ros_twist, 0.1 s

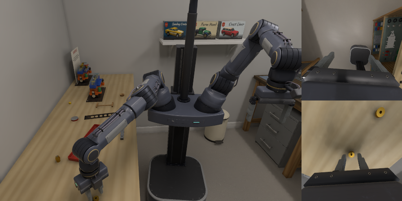R 649 -393 39, 0 0 -100, -75 66 0, 36. L 495 238 320, 0 0 -100, 0 -100 0, 110. Base. Camera 1097 -152 697, -88 -6 -47, -7 100 1

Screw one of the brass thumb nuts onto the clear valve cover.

right_twist: {linear: {x: 0.001, y: -0.001, z: -0.064}, angular: {x: 0.00, y: 0.00, z: 0.00}}
right_gripper: {position: 0.036}
left_twist: {linear: {x: 0.000, y: 0.000, z: 0.000}, angular: {x: 0.00, y: 0.00, z: 0.00}}
left_gripper: {position: 0.110}
cmd_vel: {linear: {x: 0.000, y: 0.000}, angular: {z: 0.00}}
